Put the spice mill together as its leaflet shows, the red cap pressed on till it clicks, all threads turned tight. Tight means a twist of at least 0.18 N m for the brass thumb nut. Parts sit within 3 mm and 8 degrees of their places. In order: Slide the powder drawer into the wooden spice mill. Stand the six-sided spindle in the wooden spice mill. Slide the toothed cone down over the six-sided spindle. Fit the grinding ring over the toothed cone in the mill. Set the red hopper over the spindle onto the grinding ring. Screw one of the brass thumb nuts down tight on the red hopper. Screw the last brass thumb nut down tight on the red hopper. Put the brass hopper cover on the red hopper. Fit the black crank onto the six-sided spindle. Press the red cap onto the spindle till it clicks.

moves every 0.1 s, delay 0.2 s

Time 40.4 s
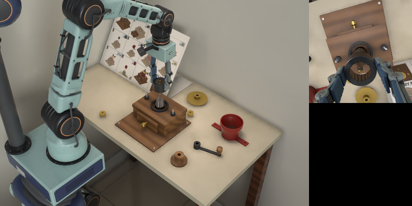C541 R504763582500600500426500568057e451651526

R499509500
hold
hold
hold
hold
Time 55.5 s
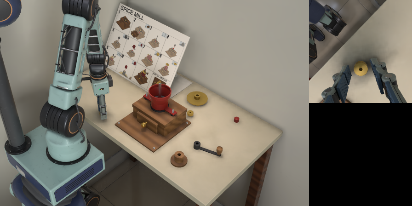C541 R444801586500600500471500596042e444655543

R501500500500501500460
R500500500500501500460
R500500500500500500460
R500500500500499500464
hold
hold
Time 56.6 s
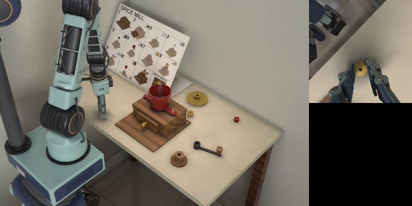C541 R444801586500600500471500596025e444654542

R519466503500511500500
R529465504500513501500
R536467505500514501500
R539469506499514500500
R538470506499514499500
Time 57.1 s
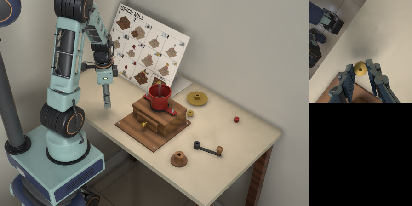C541 R454785588500600501488499599025e441649529

R539469506500514499500
R539468505500514500500
R539469505500514500500
R538472506500514499500
R537480505500514499500
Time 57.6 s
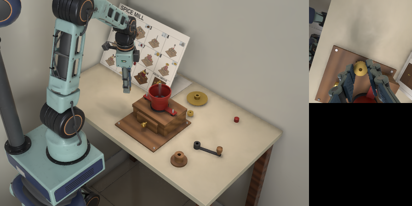C541 R475767591499600500515500599025e443649526

R531492504500512499500
R519504503500508500500
R507512501500504500500
R501510500
R499504500500500499500
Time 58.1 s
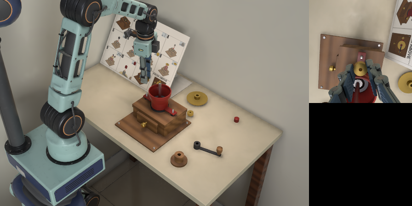C541 R490762594499600500535500594025e448651529

hold
hold
R500508500
R500516500
R500521501
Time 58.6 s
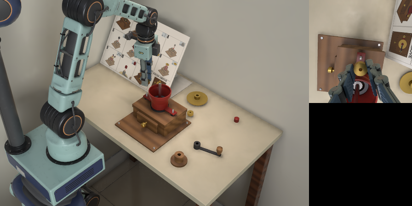C541 R490764594500600500535500593025e448651530

R499520500
R500517500
R500513500
R500511500
R500509500
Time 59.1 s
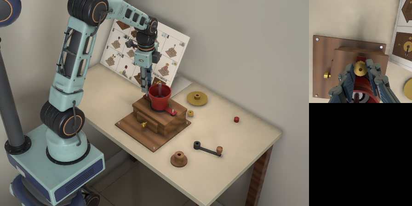C541 R490774594500600500535500593025e452653534

R500508500
R500507500
R500504500
hold
hold
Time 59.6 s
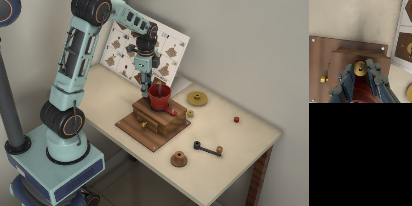C541 R490779594500600500535500594025e453654535

R500501500501516500500
R500501500501532500500
R500501500500538500500
R500501500500539500500
R500501500500540500500
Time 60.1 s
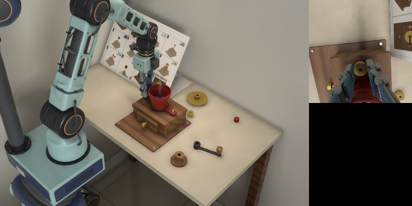C541 R490779594500600500567500574025e451654536

R500501500500537500500e497500502
R500501500500524500500
hold
hold
hold
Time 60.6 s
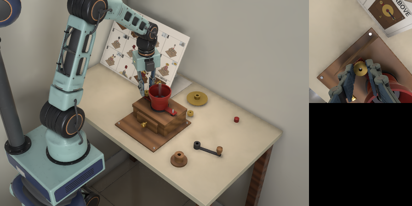C541 R490779594500600500594500533025e450654537

R500501500500500500510
R500501500500500500505
hold
hold
R499500501500493500500
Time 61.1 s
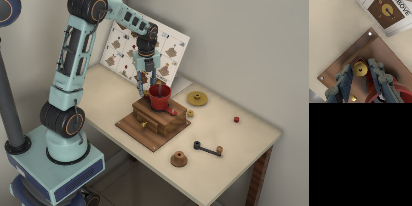C541 R490779594500600500594500533030e450654538

R498500502500480500500
R498500502500471500500
R498500502500468500500
R496500502500474500500
R493500502
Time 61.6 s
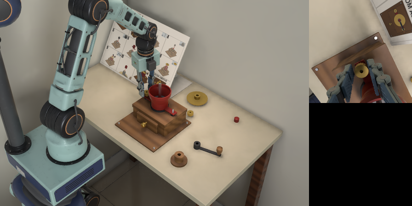C541 R489779594500600500576500566030e451654537

R498500497500497500500
R509500488
R515500486
R513500494
R503501506
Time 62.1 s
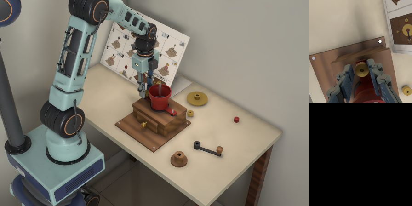C541 R491779592500600500567500574030e452654535

R490501515
R485500514
R487499506
R498499493
R510500484
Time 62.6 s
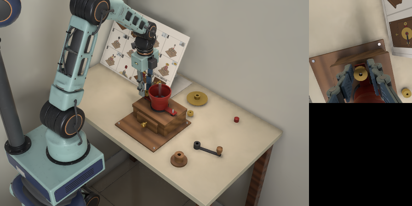C541 R488779596500600500568500574030e451654537

R516500486
R512501494
R502501506
R490500516
R485499515
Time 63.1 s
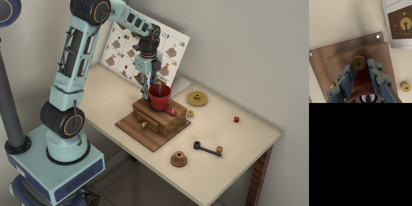C541 R492779592500600500568500573030e453654536

R488499506
R497499494
R510500484
R515500485
R512500494
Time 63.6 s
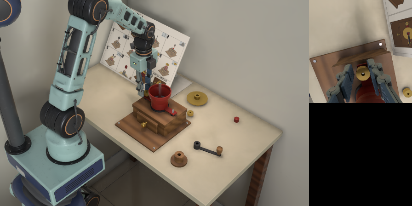C541 R489779593500600500568500574030e451654536

R502501506
R490501516
R485500514
R488499506
R498499493
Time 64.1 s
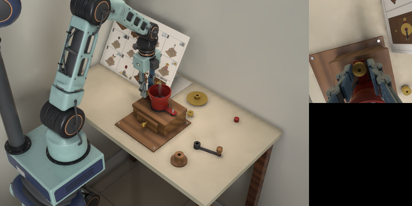C541 R489779596500600500568501573030e451655538

R510500484
R515500486
R512501495
R502501507
R490500515e501502505
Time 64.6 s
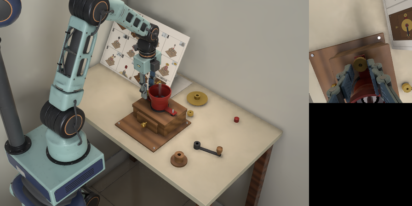C541 R492779592500600500568500574030e452654536

R485499514
R488499505
R497500494
R510500485
R516500485
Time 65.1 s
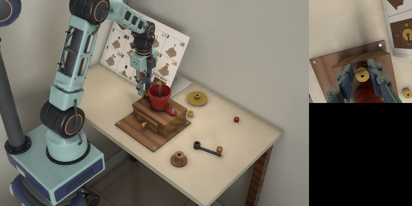C541 R488779595500600500568500574030e451654536

R512500494
R503500506
R490500516
R485500514
R488500505
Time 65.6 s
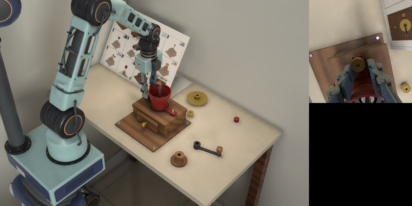C541 R490779594499600499568501573030e452655537

R498500494
R510500485
R515500485
R512500494
R503500506
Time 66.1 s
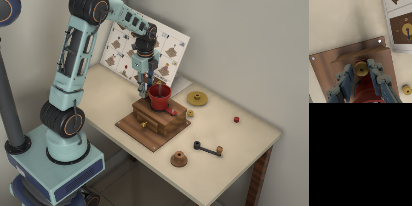C541 R491779592500600500568500574030e452654535

R490500516
R485500515
R488500505
R498500493
R510499484
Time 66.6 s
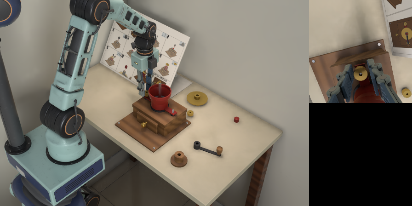C541 R488779596500600499568501574030e451654537

R515500486
R512500494
R502500506
R490500516
R485500514
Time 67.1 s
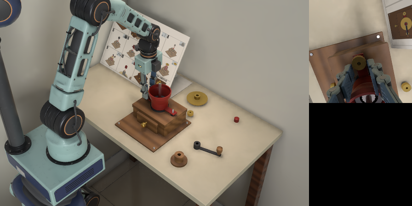C541 R492779593500600500568500573030e452654536

R488500505
R498500493
R510499485
R515500486
R513500494
